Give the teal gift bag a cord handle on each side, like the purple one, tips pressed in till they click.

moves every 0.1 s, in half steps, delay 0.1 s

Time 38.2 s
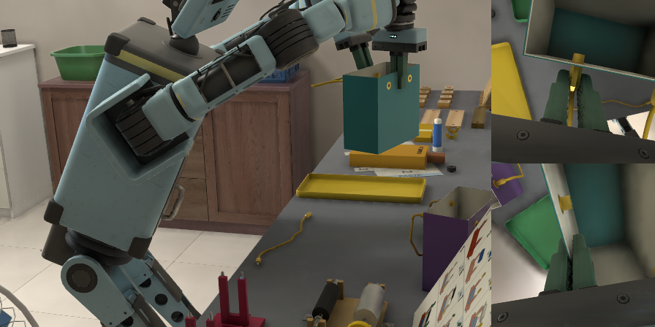C517 R579590663500600500424500565002e516553622 L567587690527593477433501426011e525560770

L500500498
L500500500500500500500
hold
L500498500
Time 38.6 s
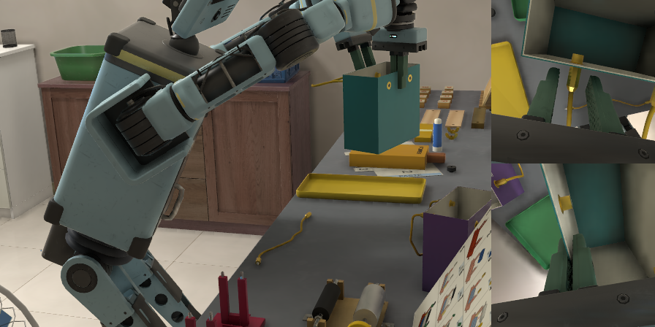C517 R579590663500600500424500565002e516553622 L567587689527594477433502426030e525560770

R500500500 L497484503
L489474507500498500506
L475484514500482502500
R498500500500498500500 L460508520501464504500
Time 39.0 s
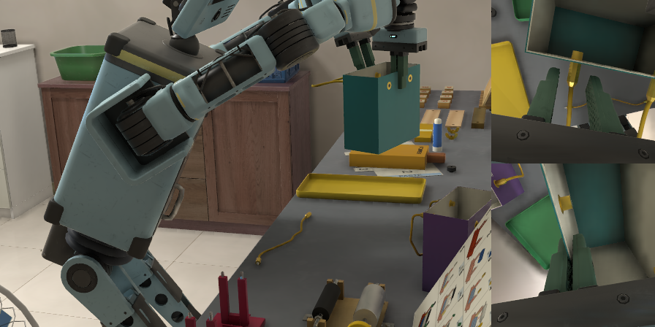C517 R579590663500600500424500565002e516553622 L566584690527594477433501426031e524559770

R493510504500484500500 L450540522499448506500
R487524507500468500500 L443568520500438508500
R482540509500450500500e501504471 L443580520500432510500e495500512
R478548510500436502500e502508467 L441582519500432510500e495498503
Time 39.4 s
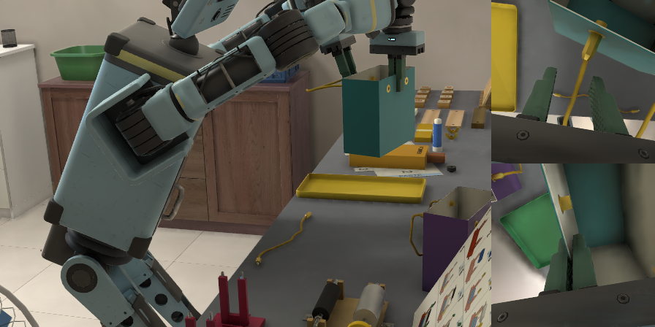C517 R578593664500600500417500556002e517553619 L556592695529595488464499407036e522558774

R474552511500428502500 L441582519500432510500e502504501
R474552511500426502500 L444584522500434510500e507510494
R473564509500424502500 L449590521500436510500e510516491
R473572509499426502500 L453592518500438510500e515524492
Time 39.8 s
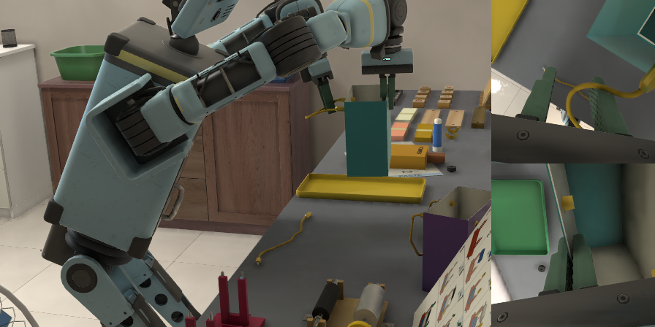C517 R572606667501600500400501504004e518558611 L542612699525597503519498402037e523559774

R477580508499436504500 L459594516498442509500e517532492
R483584504499448504500 L466598514498448509500e518538489
R487586499499462502500 L472602513498452507500e518540489
R493582496499476502500 L478604512499456506500
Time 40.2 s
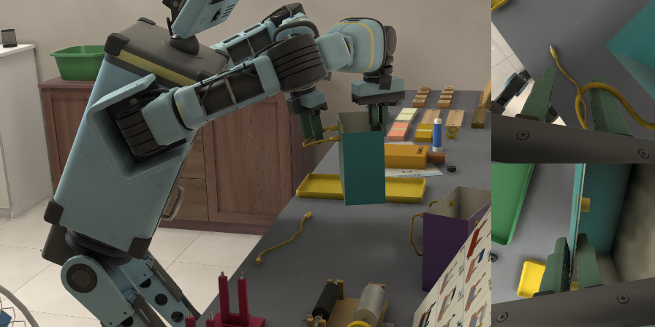C517 R568624670501600501406501467010e521566608 L533632701517598509555499417037e527566771

R498580492 L482604513499460506500
R500578490 L484606512497462505500
R500564490499488506500 L486602512497464505500
R500548490 L488592511499468506500
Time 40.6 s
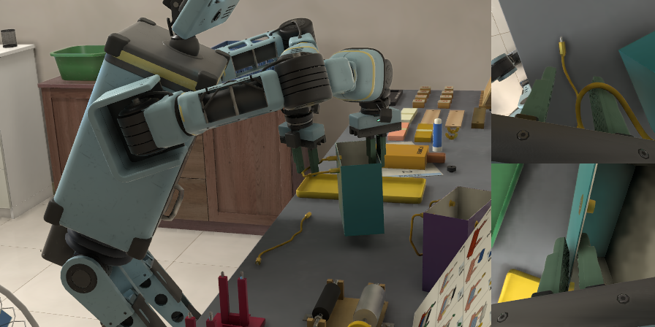C517 R567642670502600501407502464011e523574607 L529653702512599510576498435038e531578769

R502528489 L491572513501474506500e507542496
R501514487 L493552512501482504500e504528499
R502508489 L495532514
R502506489503488505528 L495522514
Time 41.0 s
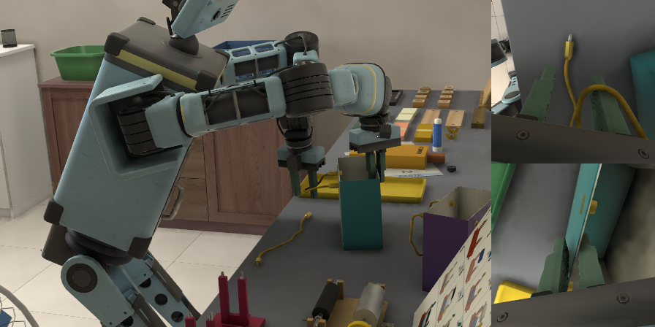C517 R567648670502600498407501463011e524576609 L528664702510599511583498445038e532583767

hold
R502504493
R500500500
hold
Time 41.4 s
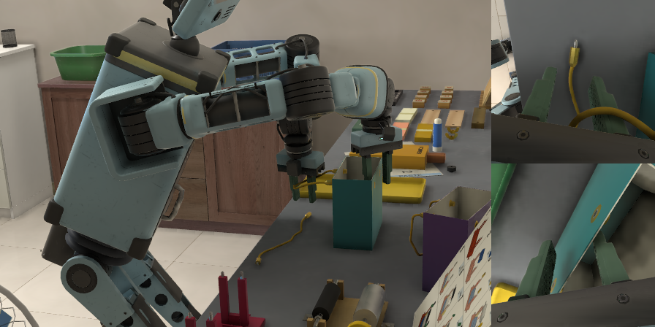C517 R567649669500600499408500460039e524577608 L528667704508599512585500447036e532585768

L502500500500498500500
hold
hold
hold
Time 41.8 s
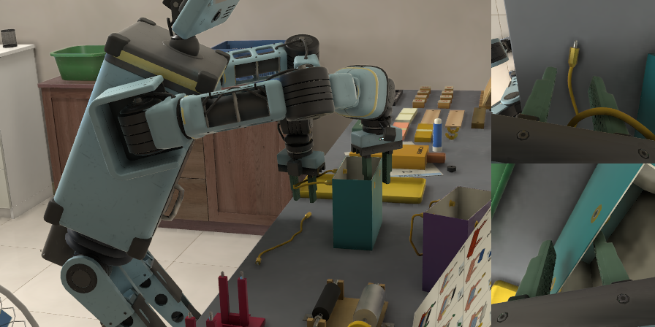C517 R567649669500600500409500459039e524577607 L528667704508599512585500448036e532585768

R500484500
R500464500
R498442500
R493434498e489460497
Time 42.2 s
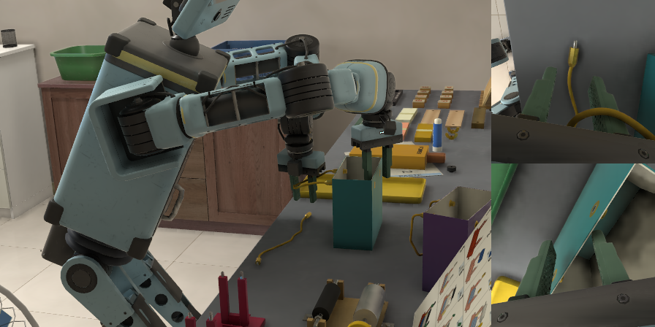C517 R567641669500600500409500459039e523574607 L528667704508599512585500448036e532585768

R470444485
R442462473
R426482465
R426496465
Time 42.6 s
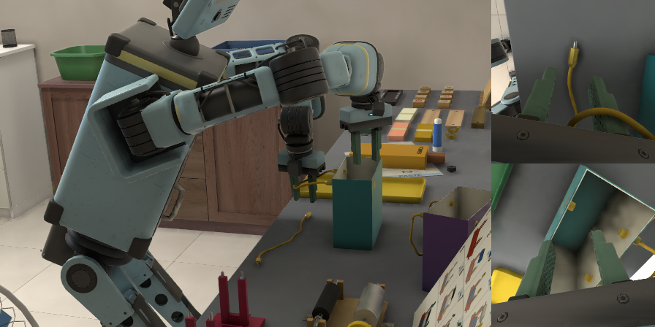C517 R559633665500600500409500459039e520568601 L528667704508599512585500448036e532585768

R440504473
R461504483 L500500500
R482502492
hold
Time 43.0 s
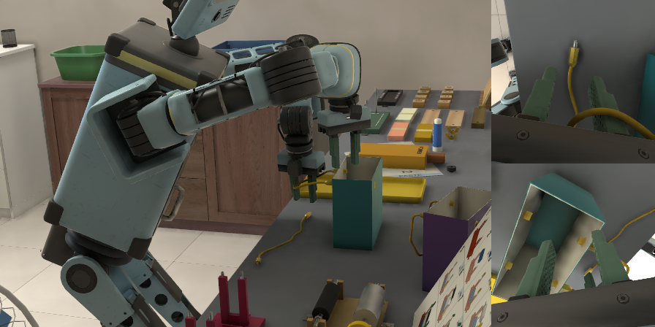C517 R547633660500600500409500459039e516566591 L528666704508599512585500448036e532585768

hold
hold
R508500498500504500500 L489500488
R515500494500506500500 L477500475
R519502493500508500500 L471502466
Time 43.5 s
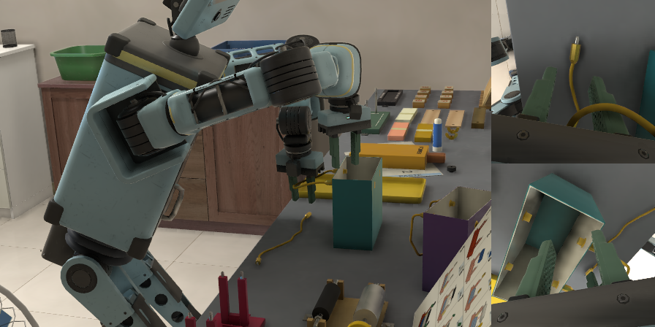C517 R548633660500600500408500460039e516566591 L526667702508599512585500448036e532585767

R519502493500508500500 L468498462
R519500495500508500500 L472480468
R520498497500510500500e502496508 L480458476
R520500499500514500500e502496508 L489438488
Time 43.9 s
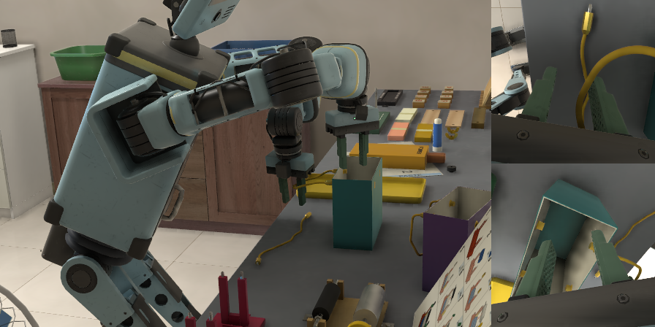C517 R552633658500600500406500466039e516566591 L520664695508599512585500448036e534585759

R519500502500518500500e502496510 L497428497
R514502507500522500500 L500424500
R508500515500528500500 L499424504
R501498520502530500500 L501430520
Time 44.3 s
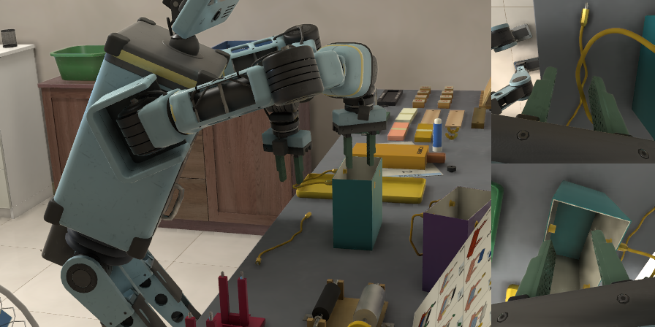C517 R556633659499600500402499480039e517566594 L519648694508599512585500448036e532576759

R496500526501530498500 L505442544e478460553
R489500530500530498500 L507462572
R479500534500528500500 L510480590
R474500537500524502500 L509490597
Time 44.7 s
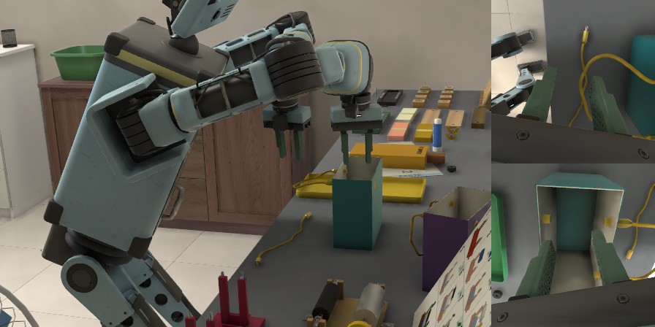C517 R554633665500600500400500503039e518564598 L520637705507599512585500448036e528569771

R474498535500522500500 L510492590
R474500535500522500500 L506494568502500500500
R473500533500522500500 L503496545
R478500526500518500500 L501498522
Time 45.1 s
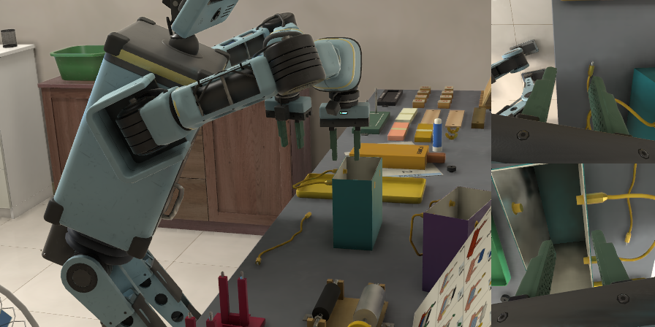C517 R548633674500600500403500523039e519562604 L521635723507599511585500448036e518571793

R484500518500512500500
R492500510 L502500500
hold
R500500500
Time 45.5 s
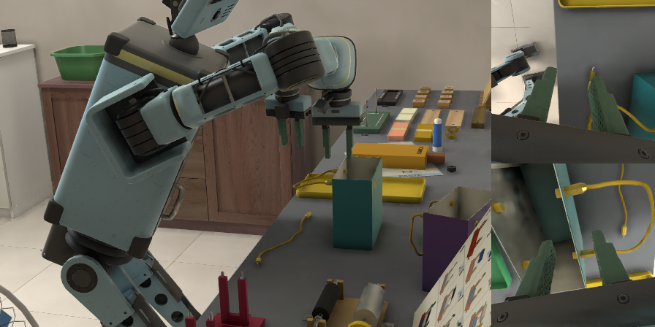C517 R546633676500600500404500528039e519561606 L522635724507599512585500448036e518571794

hold
R500502500
R500512500
R502524500
R502536501500502500500
R502544500500502500486
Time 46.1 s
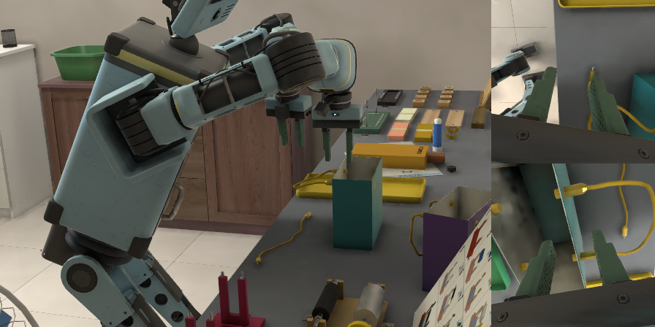C517 R546635676500600500404500528039e519562606 L522635724507599512585500448036e518571794

R500544500e507518504
R500540500e505514505 Le498490499
R500534500e506514507
R500524500e503508503
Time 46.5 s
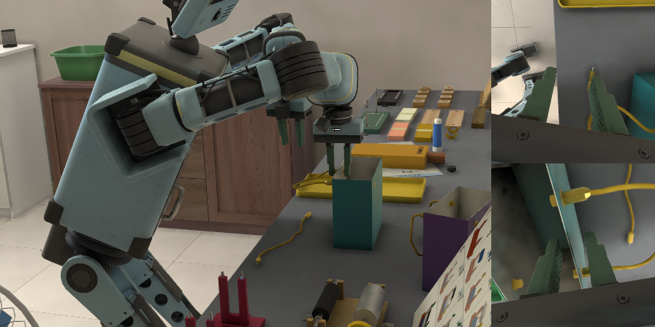C517 R546646676500600500404500528025e521567608 L522635724507599512585500448036e517570793

R500514500e502506501
R500506500
hold
hold
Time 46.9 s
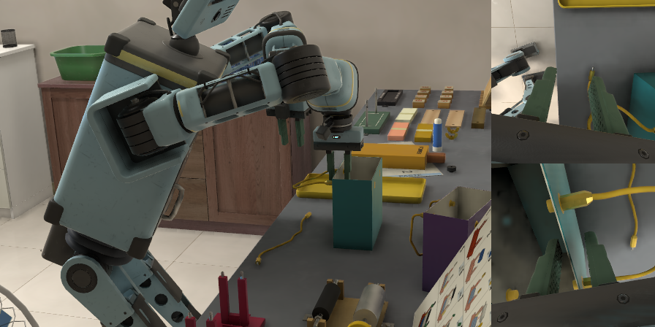C517 R546648676500600500404500528025e522568608 L522635724508599512585500448036e517570793

hold
R500500500500500500474
hold
hold
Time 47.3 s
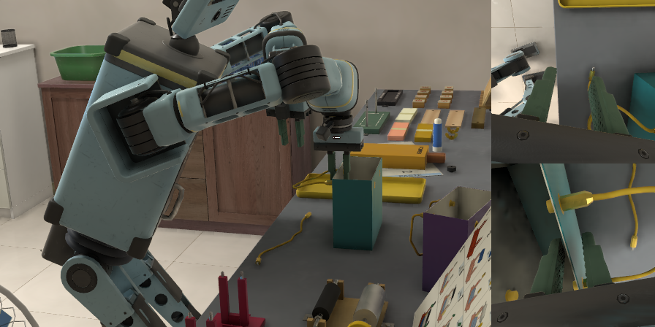C517 R546648676500600500404500528013e522568608 L522635724507599512585500448036e517570793

hold
hold
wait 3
R502482500
R501462498500498500500
